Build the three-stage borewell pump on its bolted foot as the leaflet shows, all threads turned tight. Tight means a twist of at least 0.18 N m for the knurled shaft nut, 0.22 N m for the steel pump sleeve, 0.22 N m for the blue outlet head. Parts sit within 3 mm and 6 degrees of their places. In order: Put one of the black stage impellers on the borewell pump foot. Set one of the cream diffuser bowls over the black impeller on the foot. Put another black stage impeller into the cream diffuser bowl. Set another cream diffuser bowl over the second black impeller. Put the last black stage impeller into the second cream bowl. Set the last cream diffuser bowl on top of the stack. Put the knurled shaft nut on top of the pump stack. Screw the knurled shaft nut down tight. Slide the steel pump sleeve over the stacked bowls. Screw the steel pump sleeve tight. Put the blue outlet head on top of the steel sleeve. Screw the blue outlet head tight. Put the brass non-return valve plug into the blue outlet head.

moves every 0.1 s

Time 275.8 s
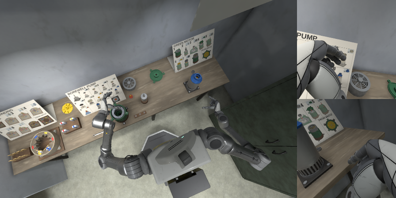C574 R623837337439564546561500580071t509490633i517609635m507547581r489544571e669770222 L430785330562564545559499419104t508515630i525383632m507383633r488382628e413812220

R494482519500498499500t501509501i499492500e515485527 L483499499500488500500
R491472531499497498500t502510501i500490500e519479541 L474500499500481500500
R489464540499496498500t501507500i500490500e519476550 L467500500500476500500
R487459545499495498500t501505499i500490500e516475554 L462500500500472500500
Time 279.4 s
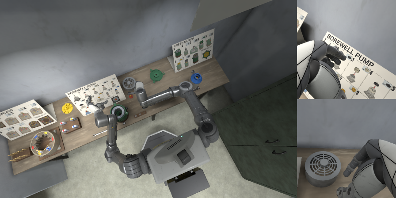C574 R464819362471596504513500599013t515530634i516571635m506547580r489543571e563781345 L398785332516564575598500479104t508515630i525383632m507383633r488382628e423818229

R482520482500496498500e481507490
R491511490e490504494
hold
hold
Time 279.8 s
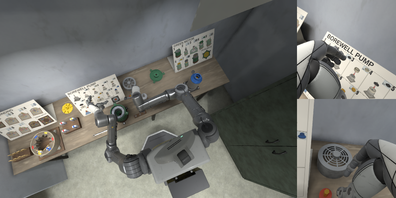C574 R458824357473596503509500600013t515530634i516571635m506547580r489543571e557783342 L398785332516564575598500479104t508515630i525383632m507383633r488382628e423818229

Ri501500500
hold
hold
Ri499500500
R503499500
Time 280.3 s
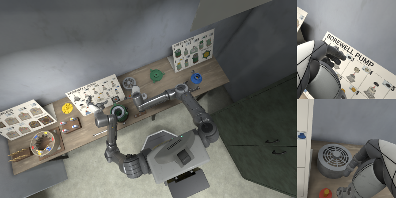C574 R458824357473596503509500600013t515530634i517571635m506547580r489543571e558783342 L398785332516564575598500479104t508515630i525383632m507383633r488382628e423818229

hold
hold
hold
R498508499
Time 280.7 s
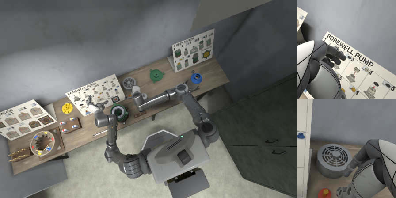C574 R459824357473596502509500600013t515530634i517571636m506547580r489543571e558783342 L398785332516564575598500479104t508515630i525383632m507383633r488382628e423818229

R496518500
R494526500
R493528501e494509492
R493529500e493509491
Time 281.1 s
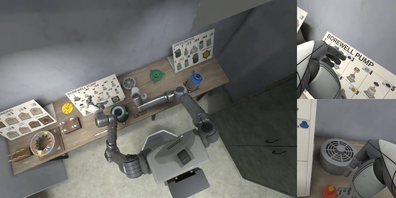C574 R456834358473596502509500600013t515530634i517571636m506547580r489543571e556787339 L398785332516564575598500479104t508515630i525383632m507383633r488382628e423818229

R493527500e493508491
R495522500e494507492
R496516499e495506494
R498513499e496505495
